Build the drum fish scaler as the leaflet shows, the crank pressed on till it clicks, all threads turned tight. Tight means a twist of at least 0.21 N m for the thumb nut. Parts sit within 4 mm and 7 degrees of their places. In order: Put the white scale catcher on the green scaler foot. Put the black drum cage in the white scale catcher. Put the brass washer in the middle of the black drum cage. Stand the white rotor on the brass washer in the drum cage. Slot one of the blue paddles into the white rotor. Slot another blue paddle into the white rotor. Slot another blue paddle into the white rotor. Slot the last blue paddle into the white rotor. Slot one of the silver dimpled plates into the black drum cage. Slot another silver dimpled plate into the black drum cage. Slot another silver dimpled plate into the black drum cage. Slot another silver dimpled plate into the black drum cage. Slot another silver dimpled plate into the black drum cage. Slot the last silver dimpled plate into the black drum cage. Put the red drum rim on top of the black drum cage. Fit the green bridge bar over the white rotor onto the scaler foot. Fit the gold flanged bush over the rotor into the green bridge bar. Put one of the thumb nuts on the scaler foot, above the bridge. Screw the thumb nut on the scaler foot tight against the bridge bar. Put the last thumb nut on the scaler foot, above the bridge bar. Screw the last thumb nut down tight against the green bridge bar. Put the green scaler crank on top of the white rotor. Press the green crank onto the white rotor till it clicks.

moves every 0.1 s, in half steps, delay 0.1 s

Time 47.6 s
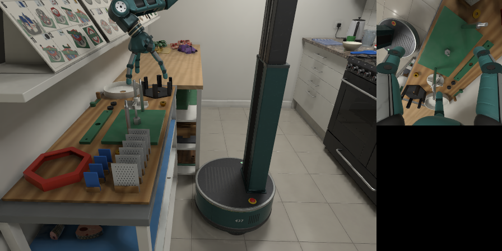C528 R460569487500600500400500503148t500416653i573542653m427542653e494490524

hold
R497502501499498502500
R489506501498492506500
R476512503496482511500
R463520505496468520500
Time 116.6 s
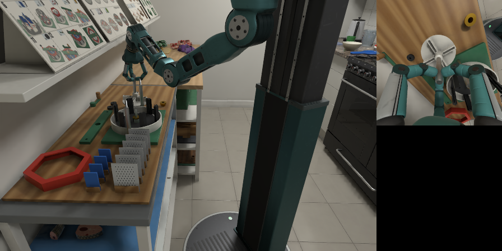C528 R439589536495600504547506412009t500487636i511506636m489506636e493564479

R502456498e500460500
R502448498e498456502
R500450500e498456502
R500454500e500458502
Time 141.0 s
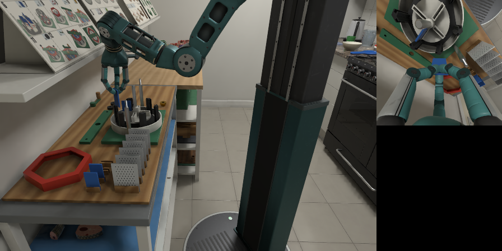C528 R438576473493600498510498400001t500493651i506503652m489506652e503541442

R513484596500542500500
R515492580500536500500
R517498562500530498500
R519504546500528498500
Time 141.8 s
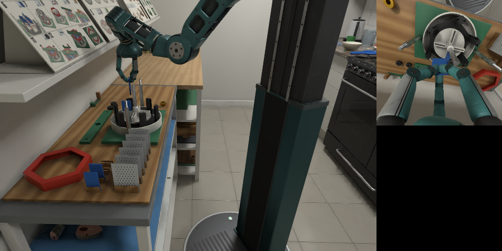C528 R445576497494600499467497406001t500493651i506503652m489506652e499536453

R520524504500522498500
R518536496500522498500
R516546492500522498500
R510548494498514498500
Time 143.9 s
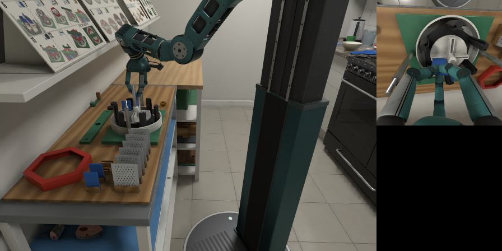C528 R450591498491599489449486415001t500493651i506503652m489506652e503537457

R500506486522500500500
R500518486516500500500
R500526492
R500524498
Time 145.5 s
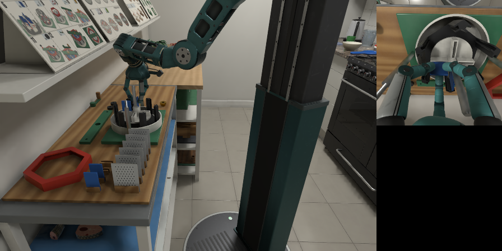C528 R450597496492600500449496414024t500479652i517510652m483510652e505540451

R500496502i501501500
R500478502m501500500
R500458500500498500500t500501500
R504442498502488500500
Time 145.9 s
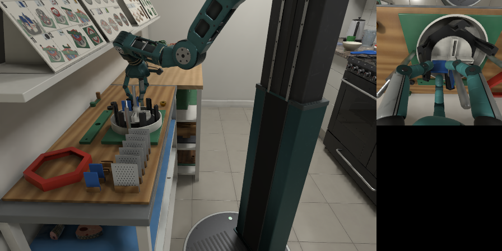C528 R450594497491600500449496414030t500477653i520512653m480512653e505540452

R506434496502478500500
R506440492502476502500
R504450490502476502500
R502462486502478500500
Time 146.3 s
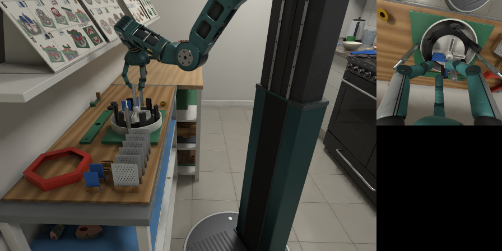C528 R451581495490600501463497407029t500478653i520512653m480511653e506541451

R500470482500482500500
R498474478500482502500
R496476470502480502500
R495480458502476502500
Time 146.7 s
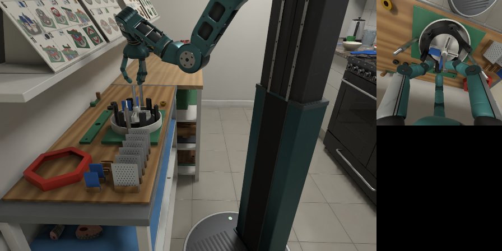C528 R451574491489599500477498403029t500478653i520512653m480511653e508542449

R493484444502472502500
R487492426502468502500
R483500412502464502500
R481508402504460502500
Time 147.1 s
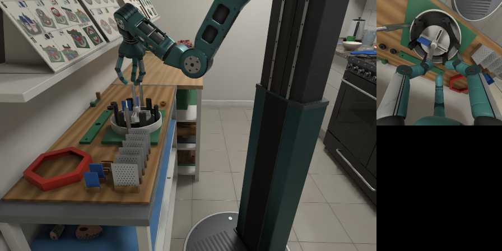C528 R448571478488599500499500400029t500478653i520512653m480511653e510544443

R483516398504460504500
R483522402502464504500
R485526406502466502500
R483532408502466502500
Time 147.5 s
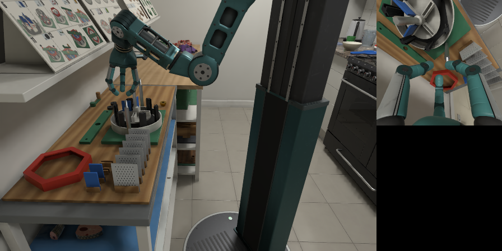C528 R444576454486599499530504405029t500478653i520512653m480511653e517548433

R483540406502466504500
R483544406502466504500
R483548406504466504500
R483550406504466506500
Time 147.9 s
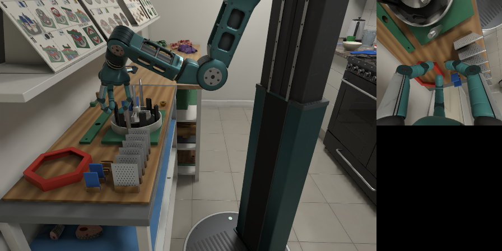C528 R441584436485599498550506414029t500478653i520512653m480511653e520549429

R485550406504466506500
R485552408504466506500
R483552408504466506500
R483550414502468504500
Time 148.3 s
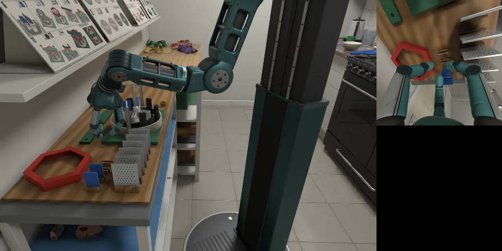C528 R437595416482598498570512430029t500478653i520512653m480511653e523550424

R485544422502472504500
R489534440502478504500
R493524456502484504500
R498512478500490502500
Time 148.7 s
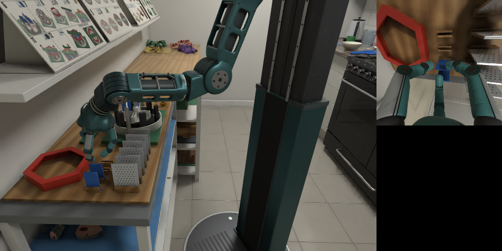C528 R434604401480598497582515445029t500478653i520512653m480511653e521549420

hold
R500500502
hold
R500502500t500503500i497499500m503498500
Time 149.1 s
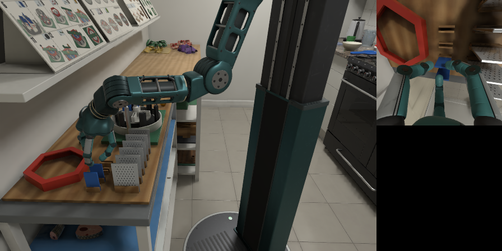C528 R434605399479598496584516447029t500478653i520512653m480511653e521548419

R500512500t500506500i496497500m505497500
R498524500
R498528500t500506500i495497500m505497500
R500524500t500506500i495497500m505497500
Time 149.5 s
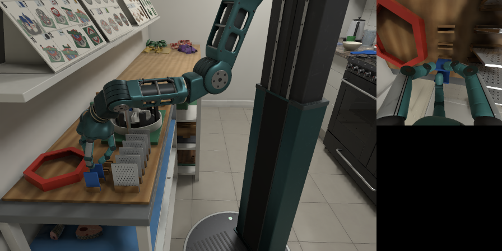C528 R434608399480598496584515447019t500483653i516509653m485509653e520548419

R500514500t500506500i495497500m505497500
Rt500506500i495497500m505497500
Ri495497500m501499500
R500500500500502500500t500500499i495497499
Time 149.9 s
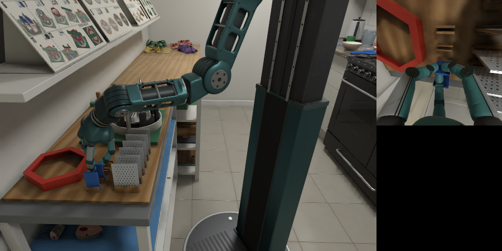C528 R434611399479598496584516447008t500489653i511506653m488507654e520548419

Ri494497499
Rt500503499i498499499m504498498
Rt500509497i491495495m511494494
Rt500515493i484491489m519489489
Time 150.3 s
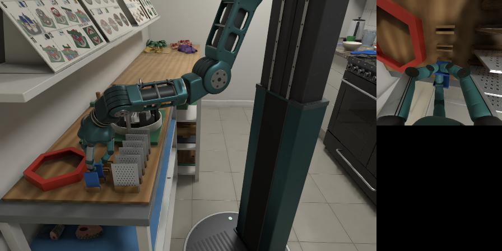C528 R434611399479598496583516447006t500490653i508505653m488507654e520548419

Rt500517490i480488485m523487484
R500496500i481489486
R500482500
R500466504t500514492m522487486
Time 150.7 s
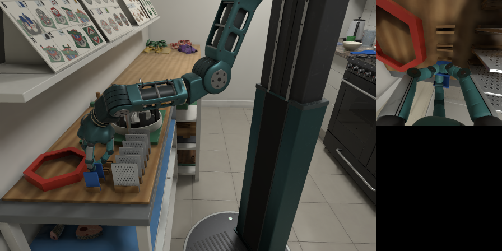C528 R434609399479598496583516447001t500493651i506504651m489506653e520548419

R500460516498508500500
R500460534498518498500
R501460558498532496500
R501458578498542496500
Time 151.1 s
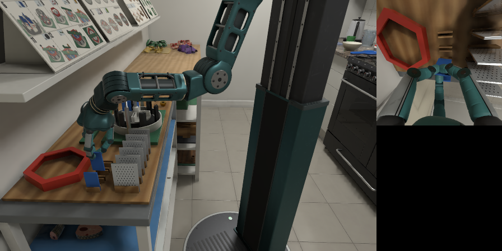C528 R434602404480598497578514439001t500493652i506504652m489506653e521548420

R501456588498548496500
R501454592500550496500i482490488m522487485
R501452594500552496500
R503454592500552496500
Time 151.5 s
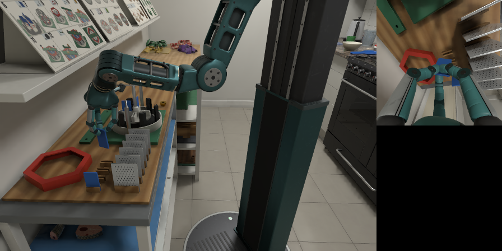C528 R435592423482598502552512415001t500493652i506504652m489506653e518548423

R505456594500552496500
R505458594502550498500
R509462594502552498500
R511468590502550498500
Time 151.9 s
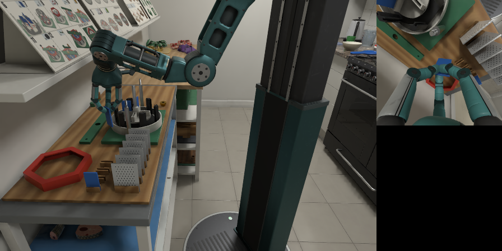C528 R436583444485599508516510402001t500493652i506504652m489506653e511546427

R513478580504544498500
R517486568504538500500
R521494560504536500500t500515491i482489486
R525502560504536500500
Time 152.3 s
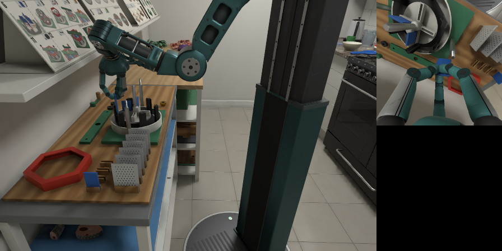C528 R439578460489598514484512402001t500493652i506504652m489506653e506543432

R533512566504542500500
R539520571504544500500
R535528562504538500500
R525534544504528500500
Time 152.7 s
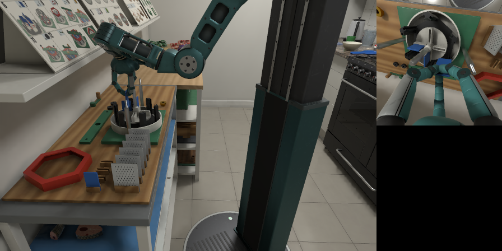C528 R447582475494598519455514412001t500493651i506503651m489506653e505543437

R514540522504516500500
R504538506
R500524498
R500508498
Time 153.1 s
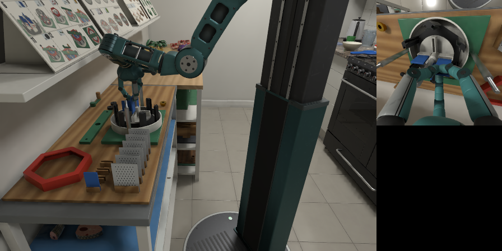C528 R449589479496598521447516417001t500493651i506503651m489506653e506543439

hold
hold
R500500496508498502500
R502500492516498504500
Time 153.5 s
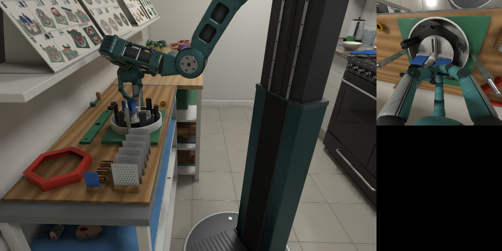C528 R449590479495597523447517417001t500493651i506503651m489506653e507543438

R502500490520498504500
R502500490518498504500
R502502494512498502500
R502504498
